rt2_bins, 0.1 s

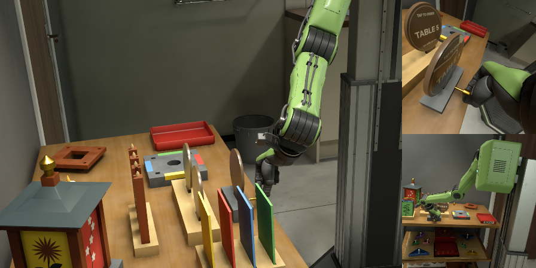R 383 -482 25, 14 -23 -96, -98 -16 -10, 4, tips 15 32 124, 16 58 126, 6 44 65, -10 42 57. Camera 1460 -637 603, -93 2 -36, 4 100 -6

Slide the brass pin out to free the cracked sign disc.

0 128 128 128 128 128 128 240 128 126 128 128 130 129 128 128 128 128 128 128
